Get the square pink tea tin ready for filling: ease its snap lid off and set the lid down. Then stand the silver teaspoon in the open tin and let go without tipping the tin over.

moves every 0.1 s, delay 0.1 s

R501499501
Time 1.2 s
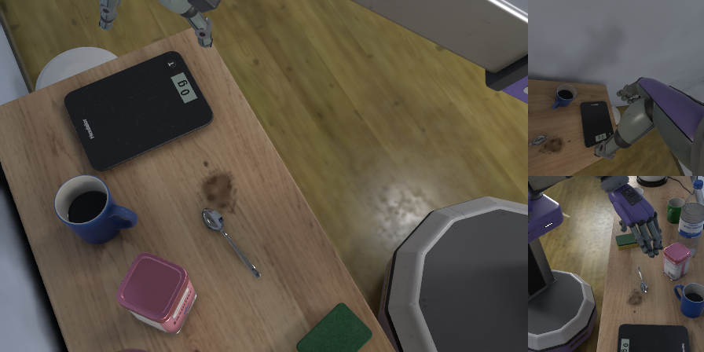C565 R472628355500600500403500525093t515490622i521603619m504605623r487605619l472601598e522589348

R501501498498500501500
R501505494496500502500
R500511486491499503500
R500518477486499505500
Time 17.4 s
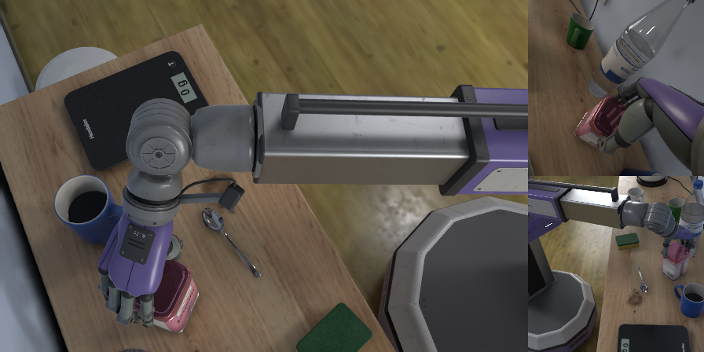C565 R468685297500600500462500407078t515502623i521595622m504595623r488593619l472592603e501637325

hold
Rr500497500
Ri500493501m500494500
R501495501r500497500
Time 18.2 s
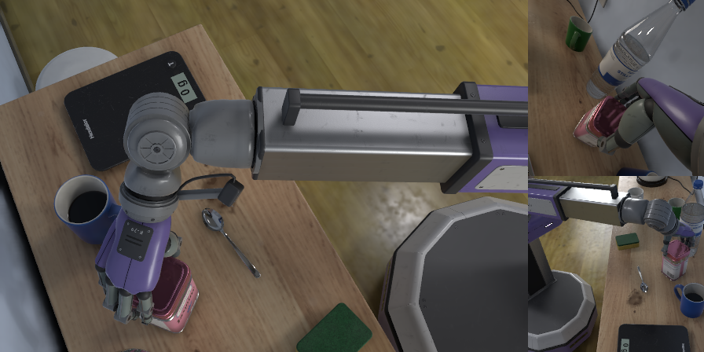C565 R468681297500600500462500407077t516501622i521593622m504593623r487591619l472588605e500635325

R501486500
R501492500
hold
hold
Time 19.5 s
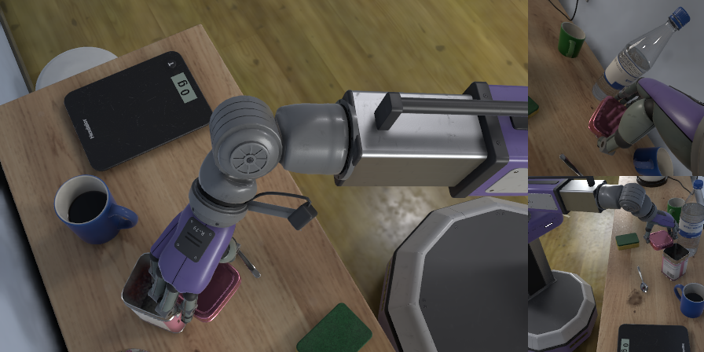C565 R486677294500600500437500422077t515501622i521593622m504593623r487591620l473588605e523631321

R525519484500513500500
R518531486500509500500
R512542487500505500500
R509547488500503500500
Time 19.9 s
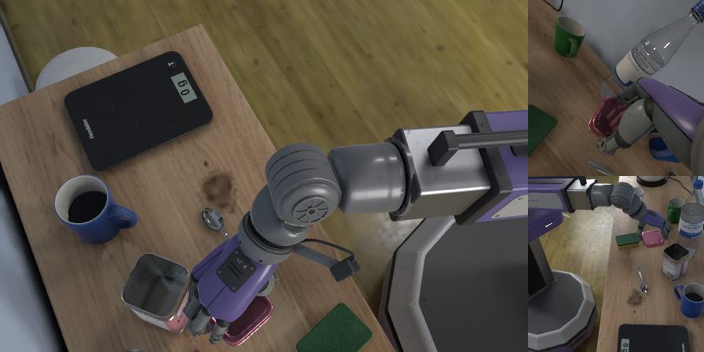C565 R495687288500600500425500434077t515501622i521593622m504593623r488592619l473588605e537638314

R507545490500502500500
R506540492500502501500
R504530495
R502520498
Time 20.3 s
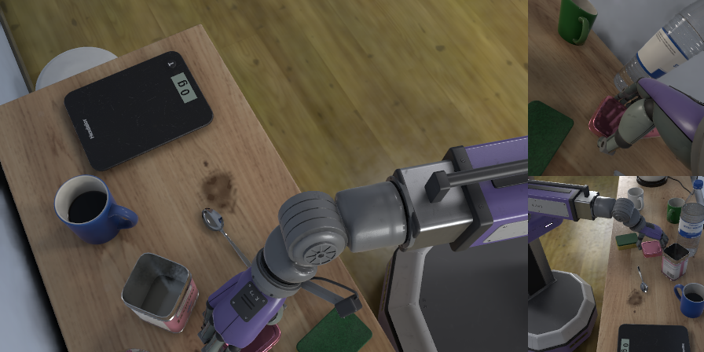C565 R497705284500600500423500436077t515501622i521593622m504593623r488592619l473588605e541653310

R501512500
R501507501
hold
hold
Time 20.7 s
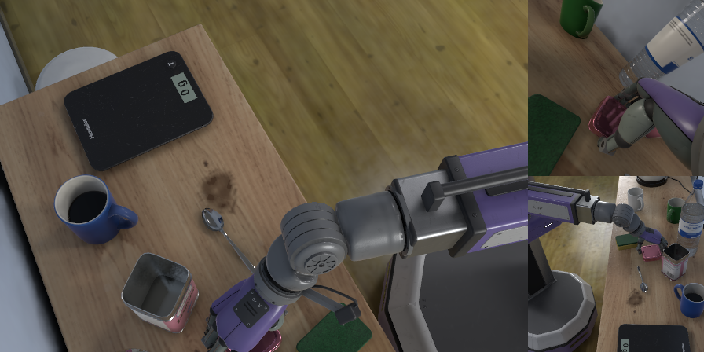C565 R497709283500600500423500436077t515501622i521593622m504593623r488592619l473588605e541658309

hold
Rt500507500i500497500m500497500r500499500
Rt500501500i500501500m500501500r500501500
Rt500499500l500501500
Ri500501500m500501500r500501500
Rt500499500m500501500r500501500l500502499
Rt500499500i500501500r500502500
Rt500495500i500505499m500505500r500505500l500505498
Rt500493500i500507498m500507500r500509500l500508497
Rt500495500l500508497
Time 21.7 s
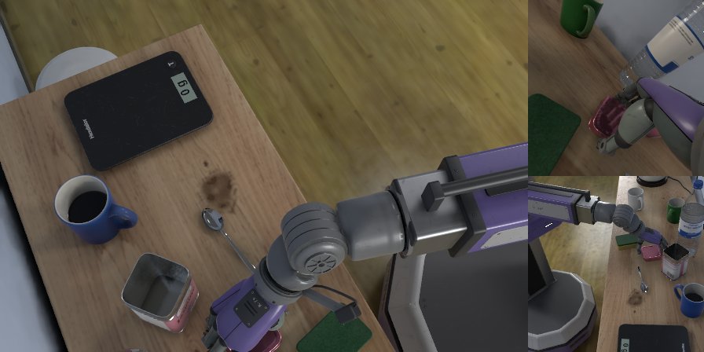C565 R497709283500600500423500436083t515498622i521596621m504596623r488595619l472590604e541658309

Rt500499500i500502499l499506497
hold
hold
R500489500
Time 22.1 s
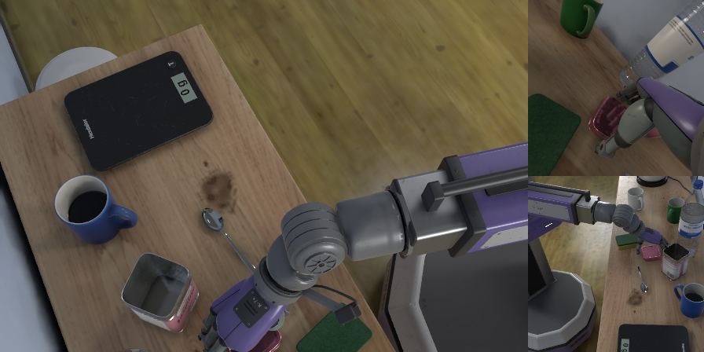C565 R497709283500600500423500436093t515493622i521600620m504602623r488602619l472599600e541658309

R500478500
R501471501500501500500
R501472501
R501481501
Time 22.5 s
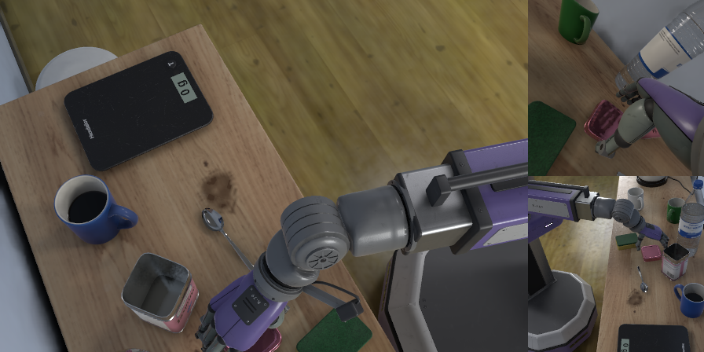C565 R497703283500600500423500437092t515494622i521600620m504602623r488602619l471599600e541653309

hold
hold
hold
hold
Rt500499500i499501500m500493500r500498501
